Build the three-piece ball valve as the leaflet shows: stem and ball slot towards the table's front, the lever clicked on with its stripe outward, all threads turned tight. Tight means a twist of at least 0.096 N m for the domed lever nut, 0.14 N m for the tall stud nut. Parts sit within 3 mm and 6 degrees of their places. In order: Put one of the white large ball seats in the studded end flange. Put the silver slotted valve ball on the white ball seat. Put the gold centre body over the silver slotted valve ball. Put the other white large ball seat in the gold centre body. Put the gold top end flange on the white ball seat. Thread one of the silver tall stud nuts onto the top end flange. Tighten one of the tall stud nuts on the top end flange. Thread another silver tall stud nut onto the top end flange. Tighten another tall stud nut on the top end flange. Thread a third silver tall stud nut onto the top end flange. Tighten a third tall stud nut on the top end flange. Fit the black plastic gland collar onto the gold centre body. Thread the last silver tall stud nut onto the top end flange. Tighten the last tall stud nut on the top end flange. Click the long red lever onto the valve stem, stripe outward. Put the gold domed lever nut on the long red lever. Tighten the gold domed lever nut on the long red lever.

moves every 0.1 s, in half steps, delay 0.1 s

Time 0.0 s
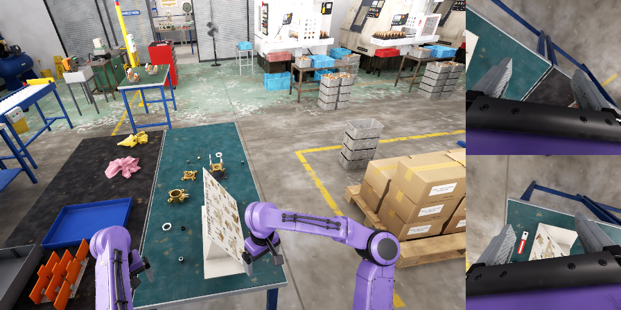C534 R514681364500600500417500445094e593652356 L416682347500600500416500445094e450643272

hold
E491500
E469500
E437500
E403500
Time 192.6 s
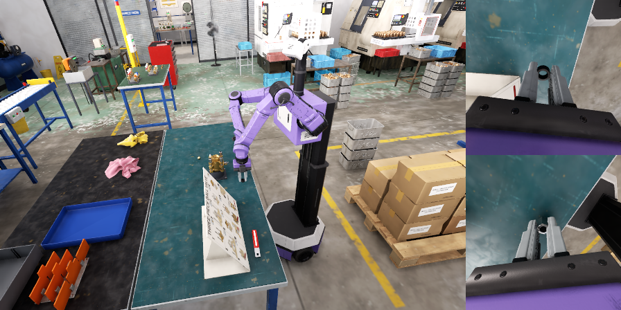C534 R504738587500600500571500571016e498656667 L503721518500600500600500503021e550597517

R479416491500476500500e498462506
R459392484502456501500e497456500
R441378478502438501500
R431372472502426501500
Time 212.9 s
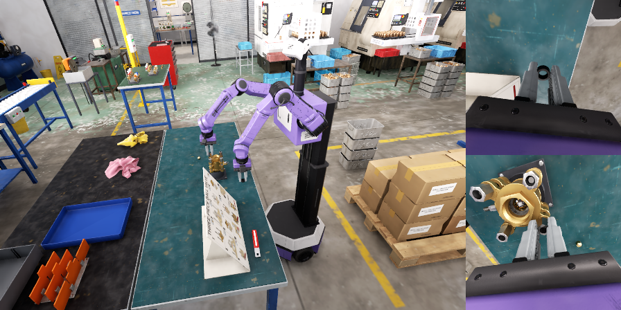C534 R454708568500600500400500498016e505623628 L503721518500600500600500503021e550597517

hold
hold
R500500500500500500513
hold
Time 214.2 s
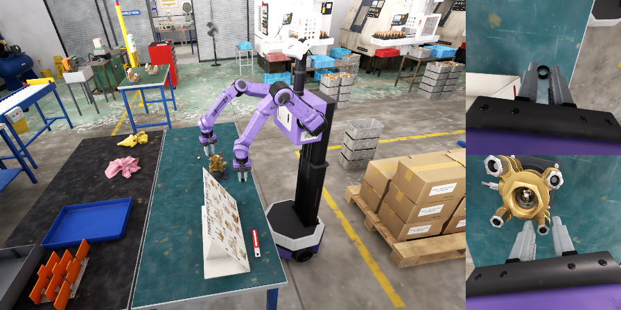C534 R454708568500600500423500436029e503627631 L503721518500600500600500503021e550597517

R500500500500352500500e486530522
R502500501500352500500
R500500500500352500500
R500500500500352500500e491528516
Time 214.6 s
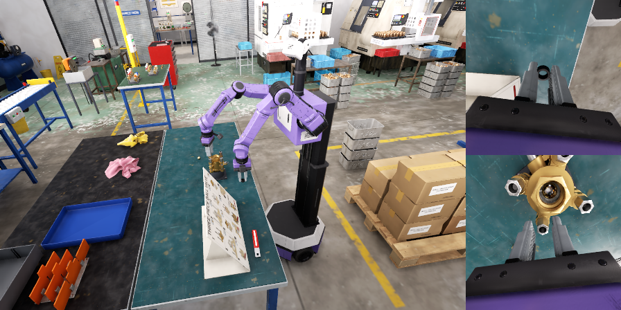C534 R454707568500600500495500400029e501631634 L503721518500600500600500503021e550597517

R500500500500350500500
R500500500500350500500e491534516
R500500500500350500500
R500500500500352500500
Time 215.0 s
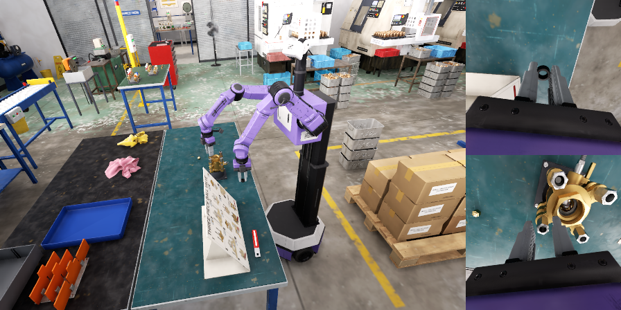C534 R454707568500600500571500429029e499636637 L503721518500600500600500503021e550597517

R499498502500352500500e494528511
R502500501500352500500
R500500500500352500500
R500500500500352500500e497528508
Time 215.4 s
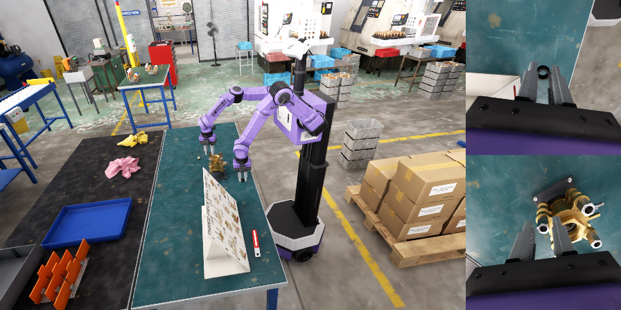C534 R454707568500600500600500504029e498640638 L503721518500600500600500503021e550597517

R500500500500352500500
R500500500500358500500
R500500500500392500500e500524507
R500500500500434500500
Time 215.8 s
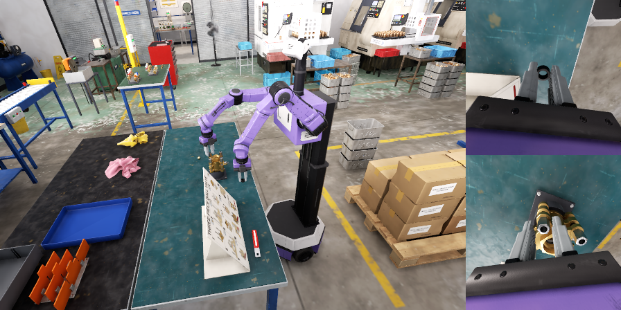C534 R454707568500600501566499575029e498644639 L503721518500600500600500503021e550597517

R502500501500470500500
hold
hold
R500500500500500500471
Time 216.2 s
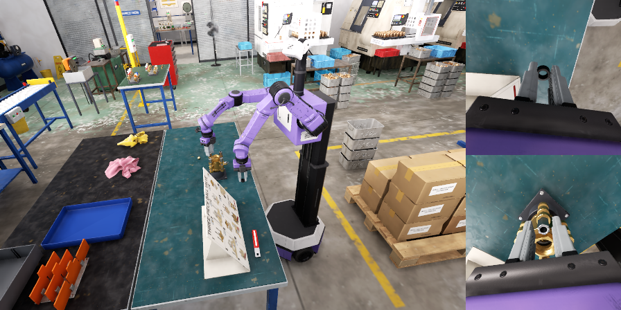C534 R454707568500600501549499587029e498646639 L503721518500600500600500503021e550597517

hold
hold
hold
R500500500500508500500
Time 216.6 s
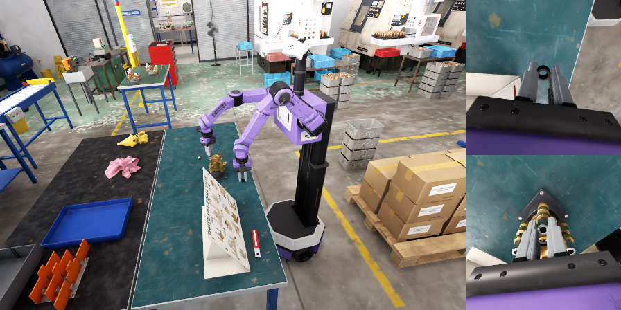C534 R454707568500600501549499587016e498646639 L503721518500600500600500503021e550597517

R501500498500546500500
R501500498500592500500
R501500498500626500500e502476494
R501500498500642500500
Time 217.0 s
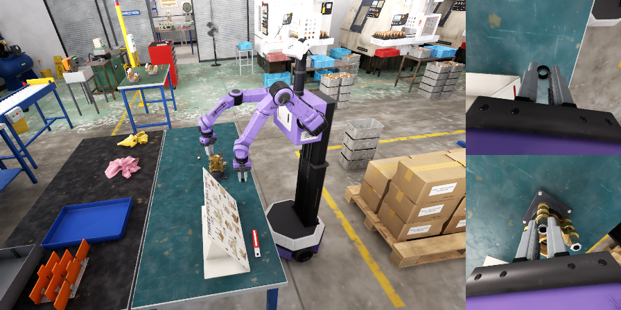C534 R454707568500600501578499562016e498643639 L503721518500600500600500503021e550597517

R501500498500646500500e504476498
R501500498500648500500
R500500500500650500500e504476495
R498500499500650500500
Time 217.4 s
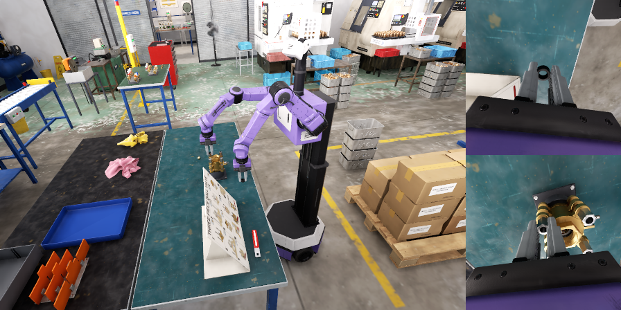C534 R454707568501600500599499485016e499639638 L503721518500600500600500503021e550597517

R498500499500650500500
R498500499500648500500e507472490
R498500499500648500500
R498500499500648500500e507476490
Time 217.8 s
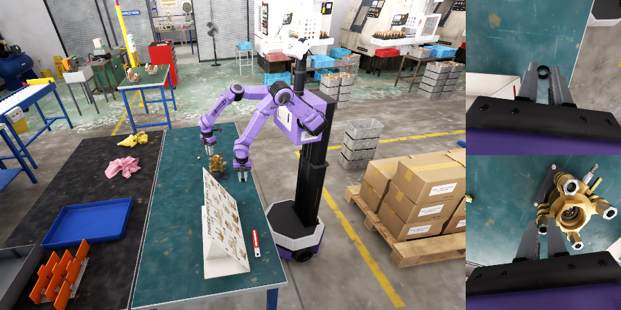C534 R454707568501600500556499417016e500634636 L503721518500600500600500503021e550597517

R498500499502650501500
R498500499500650500500
R498500499500650500500e512472481
R498500499500650500500
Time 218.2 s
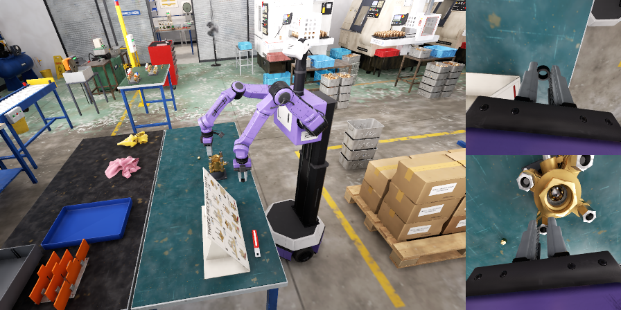C534 R454707568500600500476500403016e501630634 L503721518500600500600500503021e550597517

R498500499502648501500
R498500499500642500500e513476480
R498500499502606501500
R498500499499564502500
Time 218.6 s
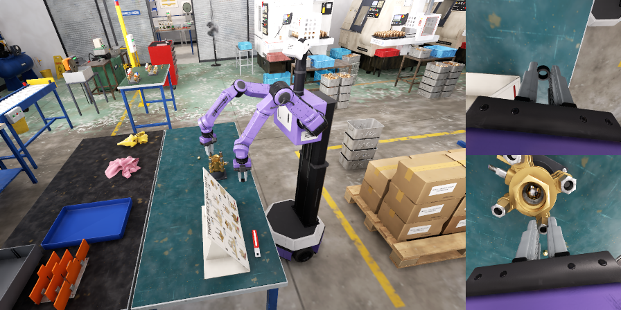C534 R454708568500600500415500447018e504626630 L503721518500600500600500503021e550597517

R498500499500528500500
hold
hold
hold
